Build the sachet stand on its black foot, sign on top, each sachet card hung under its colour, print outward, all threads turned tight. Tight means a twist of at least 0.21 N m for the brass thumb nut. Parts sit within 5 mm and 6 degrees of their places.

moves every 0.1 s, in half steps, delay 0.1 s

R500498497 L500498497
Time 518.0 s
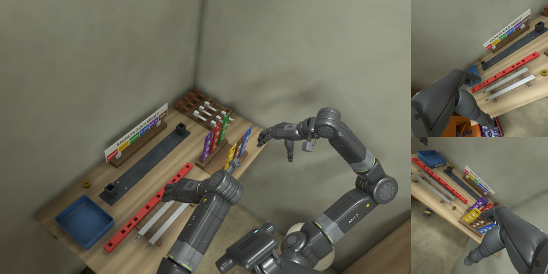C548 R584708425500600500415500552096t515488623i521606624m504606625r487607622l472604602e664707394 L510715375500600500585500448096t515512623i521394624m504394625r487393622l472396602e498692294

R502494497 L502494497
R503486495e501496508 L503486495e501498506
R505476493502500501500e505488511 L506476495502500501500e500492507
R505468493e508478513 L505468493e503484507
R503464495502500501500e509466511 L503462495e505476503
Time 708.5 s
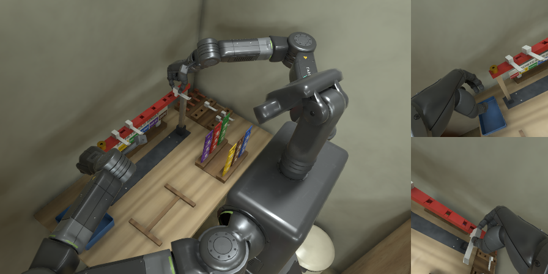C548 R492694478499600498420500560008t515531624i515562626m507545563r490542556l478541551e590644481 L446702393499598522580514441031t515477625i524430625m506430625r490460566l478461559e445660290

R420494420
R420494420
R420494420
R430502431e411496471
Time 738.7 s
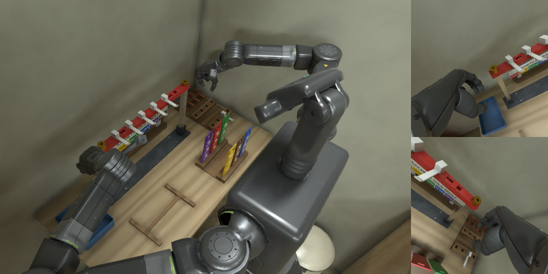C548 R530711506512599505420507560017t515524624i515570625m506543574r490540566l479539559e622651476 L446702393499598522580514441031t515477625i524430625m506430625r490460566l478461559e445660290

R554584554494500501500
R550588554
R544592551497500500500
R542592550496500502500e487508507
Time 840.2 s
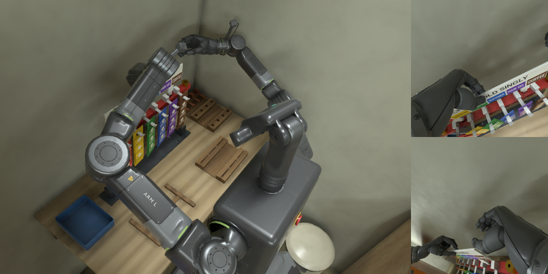C548 R502672510440498420420496560024t515527625i521566626m504566625r487567622l472569609e602708485 L472679461508598520581505441000t515460625i523446626m506445625r490457556l478458551e461652363

hold
L501500496
L502504497501498498500
L501508496502498497500
L501508496
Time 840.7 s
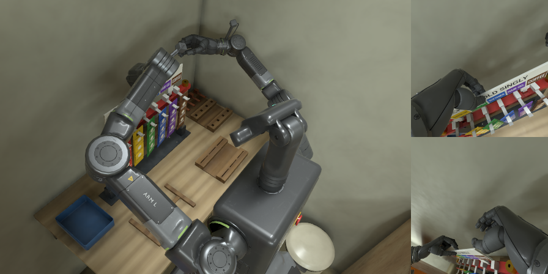C548 R502672510440498420420496560024t515527625i521566626m504566625r487567622l472569609e602708485 L472680461509598520581505441000t515460625i523446626m506446625r490457556l478458551e461653363

L501508496
L501508496
L500508497
L500508497
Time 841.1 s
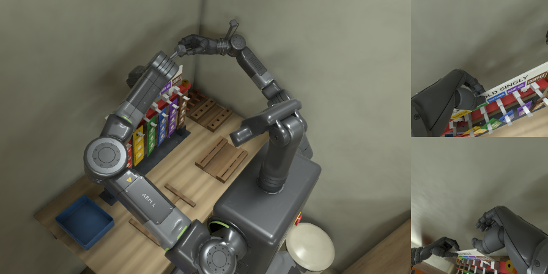C548 R502672510440498420420496560024t515527625i521566626m504566625r487567622l472569609e602708485 L472682461509597521581505442000t515460625i523446626m506445625r490457556l478458551e460654363

L501508496
L501510496
L500508497
L500508497
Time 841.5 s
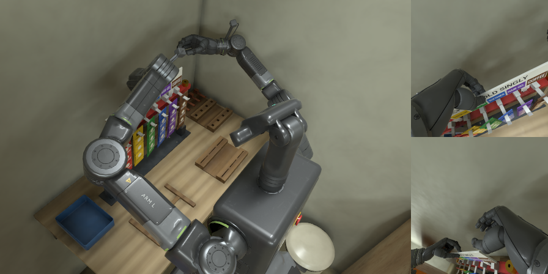C548 R502672510440498420420496560024t515527625i521566626m504566625r487567622l472569609e602708485 L472685461509597521581505442000t515460625i523446626m506445625r490457556l478458551e459655363

L501506496
hold
hold
L501498498
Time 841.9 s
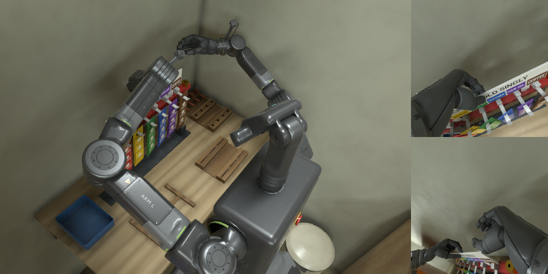C548 R502672510440498420420496560024t515527625i521566626m504566625r487567622l472569609e602708485 L472686461509597521581505442000t515460625i523446626m506445625r490457556l478458551e459656363

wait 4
Lt501490497i499505498m500504498
Lt500499500i500501500m500501500
Lt500501500i500499500m500499500
Lt500501500i500498500m500498500
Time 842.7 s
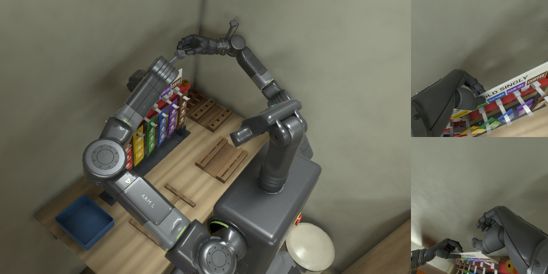C548 R502672510440498420420496560024t515527625i521566626m504566625r487567622l472569609e602708485 L472686461509597521581505442002t515462626i523445626m506445626r490457556l478458551e459656363

Lt500502500i500498500m500498500
Lt500502500i500497500m500497500
Lt500507499i500494500m500493500r500501504l501502502
Lt500506499i500495499m500495499l501502503
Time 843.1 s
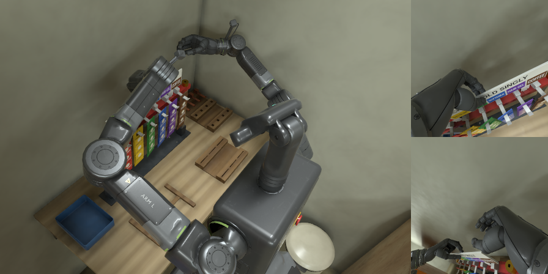C548 R502672510440498420420496560024t515527625i521566626m504566625r487567622l472569609e602708485 L472686461509597521581505442009t514465625i523441626m506441626r490457556l478459551e459656363

Lt501504499r500502507l501502506
hold
L501484496i501500500r500500504l500501503
L501462496r500500502l500500502e512478504
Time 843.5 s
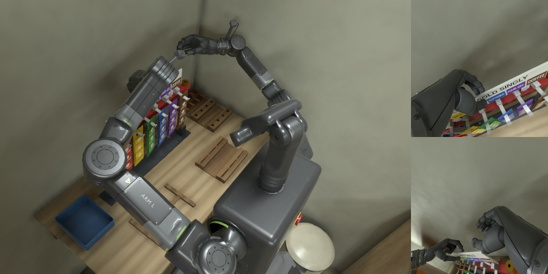C548 R502672510440498420420496560024t515527625i521566626m504566625r487567622l472569609e602708485 L472685461509597521581505442016t515469624i523438625m506438625r490459563l479461557e459655363

L506448492500504503500r500500502l500500502e512470497
L514452483498512509500
L520466475499522514500
L525480471498530519500r500501501
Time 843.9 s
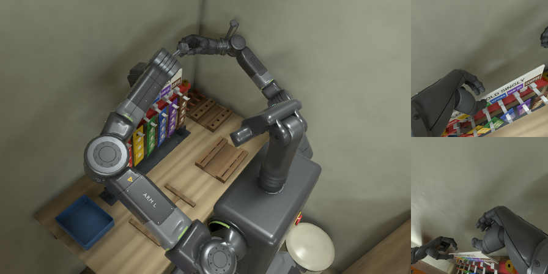C548 R502672510440498420420496560024t515527625i521566626m504566625r487567622l472569609e602708485 L474677458506598520576508435016t515469624i524438625m506438625r490459565l478461559e460650361

L527494468497534520500
L528504464497536520500
L525514461497536520500
L520522458496534522500
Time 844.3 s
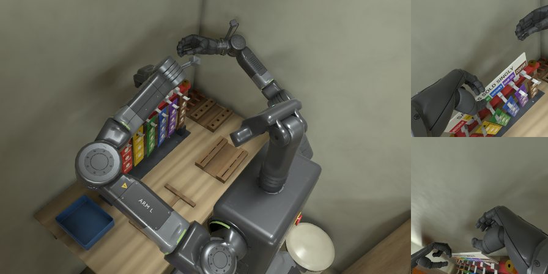C548 R502672510440498420420496560024t515527625i521566626m504566625r487567622l472569609e602708485 L479677452496598518556517419016t515469624i524438625m506438625r490460566l478461559e456650354

L515526461496534522500
L512522469497534520500e483506469
L510520475497536520500
L507518478497536520500
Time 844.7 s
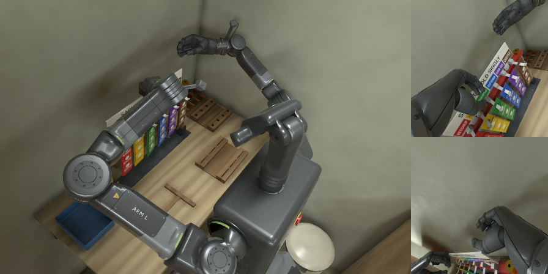C548 R502672510440498420420496560024t515527625i521566626m504566625r487567622l472569609e602708485 L481682446485597518532522408016t515469624i524438625m506438625r490460566l478461559e452652348

R501498496 L506522476497534520500
L504524475498534522500
L505526474497534523500
L504528472496534522500
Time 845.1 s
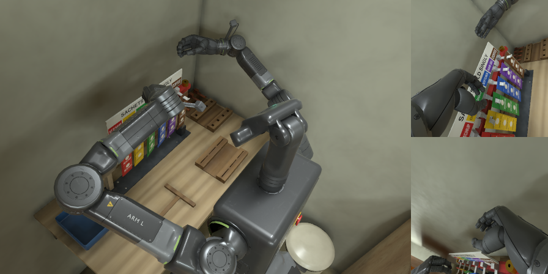C548 R502672510440498420420496560024t515527625i521566626m504566625r487567622l472569609e602708485 L481687441475594521505523403016t515469624i524438625m506438625r490460566l478461559e449656342

L504528472497536520500
L502530471497536520500
L501532470497534520500
L502534468496534522500e489516469
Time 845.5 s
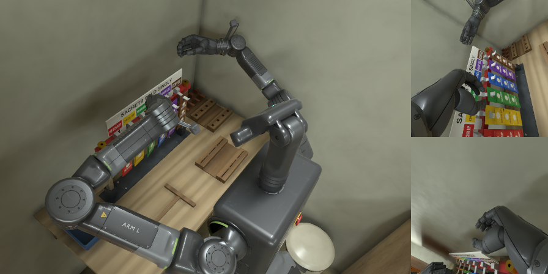C548 R502672510440498420420496560024t515527625i521566626m504566625r487567622l472569609e602708485 L481694436466590527478520405016t515469624i524438625m506438625r490460566l478461559e446660336

L503532470498534522500e492512468
L502532471497534520500
L502532471497534520500
L502532471496534522500
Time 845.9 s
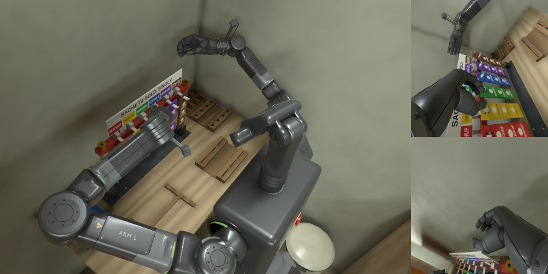C548 R502672510440498420420496560024t515527625i521566626m504566625r487567622l472569609e602708485 L481700431460585534453513413016t515469624i524438625m506438625r490460566l478461559e444663329

L502532471496536522500
L500528474497534520500
L495524481498530519500
L483520492500520513500
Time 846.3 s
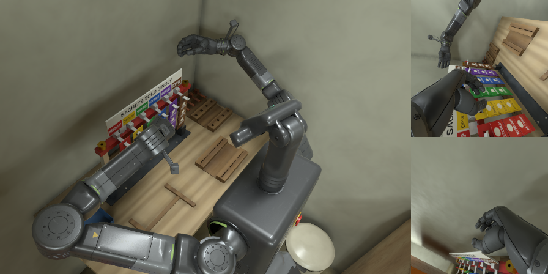C548 R502672510440498420420496560024t515527625i521566626m504566625r487567622l472569609e602708485 L481707427457579543431502428016t515469624i524438625m506438625r490460566l478461559e442666324

L480514500499512507500
hold
hold
L501498496
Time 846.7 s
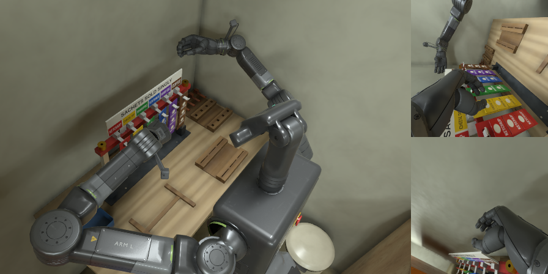C548 R502672510440498420420496560024t515527625i521566626m504566625r487567622l472569609e602708485 L478709427457578544429500430016t515469624i524438625m506438625r490460566l478461559e442667323

hold
L500498497t500503500i500497500m500497500
L493496502t500504500i500495500m500496500
L489496507i500496500
L484496511
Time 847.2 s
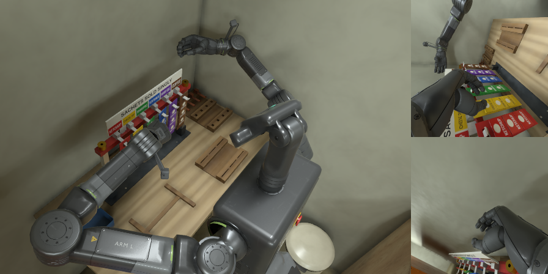C548 R502672510440498420420496560024t515527625i521566626m504566625r487567622l472569609e602708485 L478708428457579544429500430022t515471624i524435625m506435625r490460566l478461559e442667323

L483498509
L483498509
L483498509e500494503
L483498509
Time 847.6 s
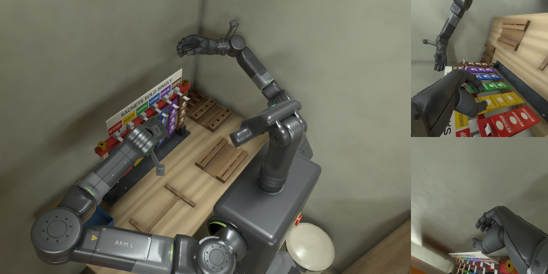C548 R502672510440498420420496560024t515527625i521566626m504566625r487567622l472569609e602708485 L474708431457579544429500430024t515472624i524434625m506434625r490460566l478461559e442667324

L483498509
L483498509
L483498509
hold
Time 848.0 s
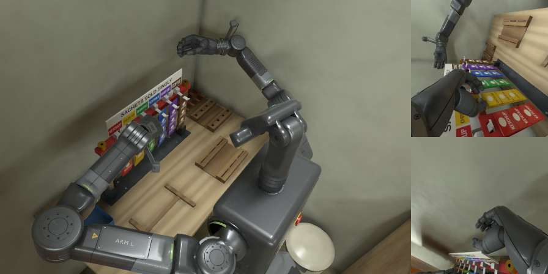C548 R502672510440498420420496560024t515527625i521566626m504566625r487567622l472569609e602708485 L471708433457579544429500430024t515472624i524434625m506434625r490460566l478461559e442667325

L498498499
L517498485
L532498475
L545496469
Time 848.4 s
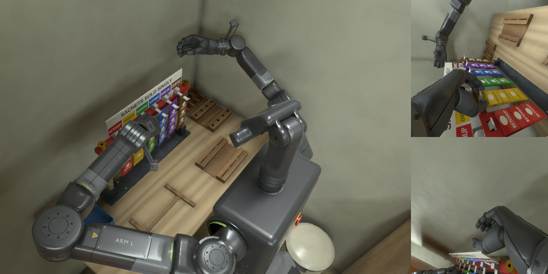C548 R502672510440498420420496560024t515527625i521566626m504566625r487567622l472569609e602708485 L472709432457579544429500430024t515472624i524434625m506434625r490460566l478461559e442667324

L546496473
L544498499
L542498528
L540500546e510486566
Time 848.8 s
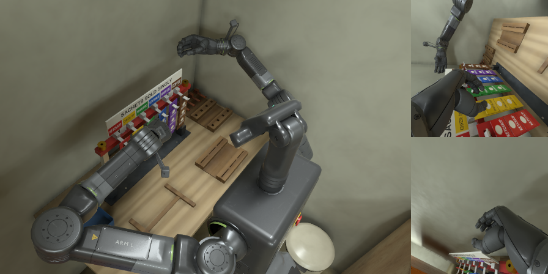C548 R502672510440499420420496560024t515527625i521566626m504566625r487567622l472569609e602708485 L481708431457578544429500430024t515472624i524434625m506434625r490460566l478461559e443666328

L536498548e512490565
L522498540e511496551
L505498529
L491496518
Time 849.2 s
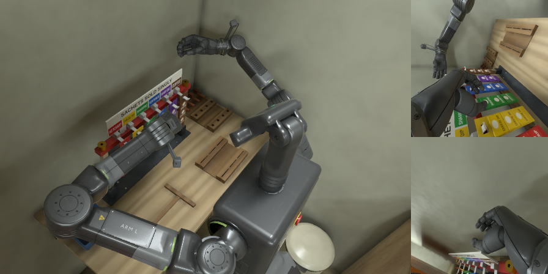C548 R502672510440498420420496560024t515527625i521566626m504566625r487567622l472569609e602708485 L487708439457579544429500430024t515472624i524434625m506434625r490460566l478461559e445665338

L485496513
L481498511
L481498511
L483498509
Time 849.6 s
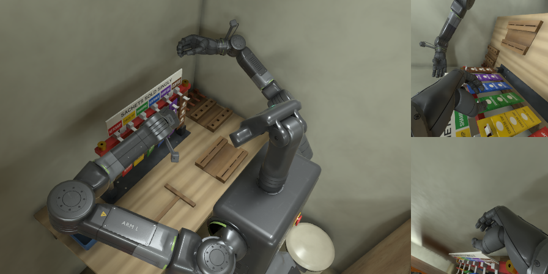C548 R502672510440499420420496560024t515527625i521566626m504566625r487567622l472569609e602708485 L483708443457579544429500430024t515472624i524434625m506434625r490460566l478461559e445666339

L483498509
L481498511
L483498509
L489498504
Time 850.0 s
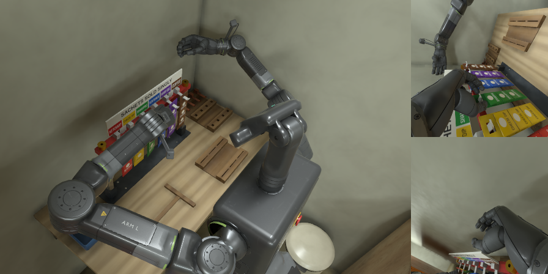C548 R502672510440498420420496560024t515527625i521566626m504566625r487567622l472569609e602708485 L480708446457579544429500430024t515472624i524434625m506434625r490460566l478461559e445666340

L498498499
L517498485
L535498474
L543496468e502488497
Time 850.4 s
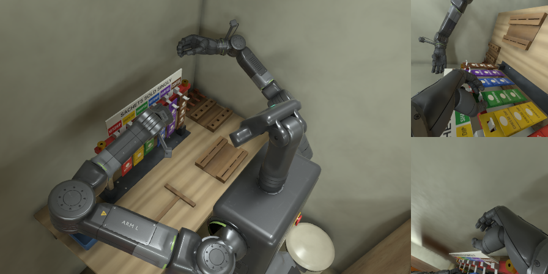C548 R502672510440498420420496560024t515527625i521566626m504566625r487567622l472569609e602708485 L481709445457579544429500430024t515472624i524434625m506434625r490460566l478461559e445666340

L544496473
L544498499
L542500528
L540498546
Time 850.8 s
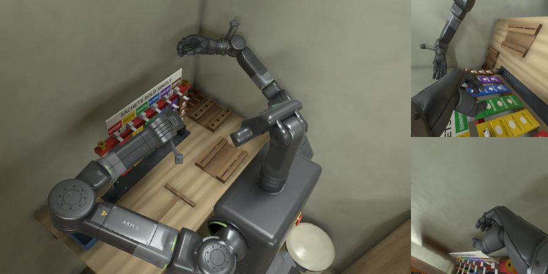C548 R502672510440498420420496560024t515527625i521566626m504566625r487567622l472569609e602708485 L490708442457578544429500430024t515472624i524434625m506434625r490460566l478461559e447665344

L536496548
L522498540
L505498529
L491498518
